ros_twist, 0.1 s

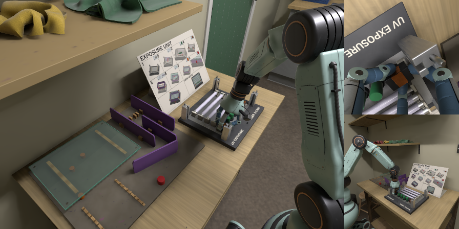R 336 -252 46, 11 21 -97, 85 49 20, 25, tips 0 -20 144, 17 10 144, -18 13 145. Base. Camera 116 413 690, 44 -61 -66, -80 -60 2

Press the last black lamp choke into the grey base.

twist: {linear: {x: -0.002, y: -0.004, z: 0.040}, angular: {x: 0.00, y: 0.00, z: 0.00}}
gripper: {position: 0.012}
thumb: {thumb_x: 0.000, thumb_y: -0.021, thumb_z: 0.013}
index: {index_x: 0.027, index_y: 0.013, index_z: 0.017}
middle: {middle_x: -0.028, middle_y: 0.012, middle_z: 0.021}
cmd_vel: {linear: {x: 0.000, y: 0.000}, angular: {z: 0.00}}
